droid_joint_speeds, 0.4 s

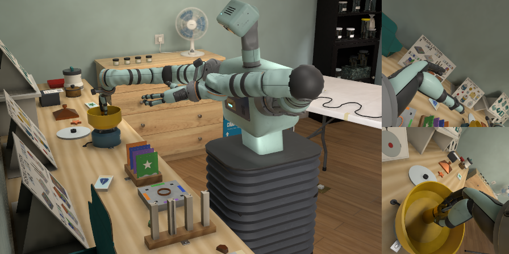R joints 31 76 -16 87 86 -125 138, 459 -592 156, -1 1 -100, 2 -100 -1, 28, tips 14 19 105, 19 61 105, 3 59 105. L joints -63 128 83 137 -164 36 7, 431 83 414, 28 -96 -5, -90 -28 33, 81, tips 13 10 103, 18 -89 104, 3 -89 105. Torso joints 249. Base. Camera 873 1372 783, -37 -86 -34, -92 40 -2

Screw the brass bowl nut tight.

[-0.97, 0.23, 0.77, 0.21, -0.25, 1.88, -2.72, 0.59, 0.000, -0.003, 0.000, -0.003, 0.001, 0.000, 0.000, 0.002, 0.000, 0.00, 0.00, 0.00, -0.01, 0.01, -0.01, 0.00, 0.00, 0.000, 0.000, 0.000, 0.000, 0.000, 0.000, 0.000, 0.000, 0.000, -0.001, 0.000, 0.000, 0.000]
